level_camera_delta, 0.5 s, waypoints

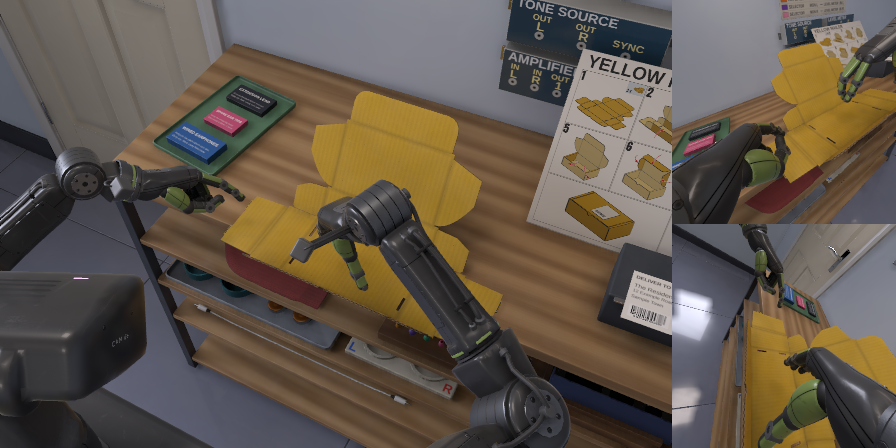R -34 829 635, 5 100 0, -47 2 88, 96, tips 15 -12 123, 21 105 125, 4 106 125, -13 107 122, -28 104 102. L -261 860 747, 44 87 -21, -68 17 -71, 0, tips 32 -78 94, 28 -110 121, 5 -40 64, -10 -38 59, -22 -37 54. Base. Camera 1704, -4 76 65, 100 6 0

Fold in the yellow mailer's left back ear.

R507501487494537502500t500499500i500500500m500500501r500500500l500500500 L519501530492491495500t501500501i500500500m500500501r500500500l500500501 B500500500
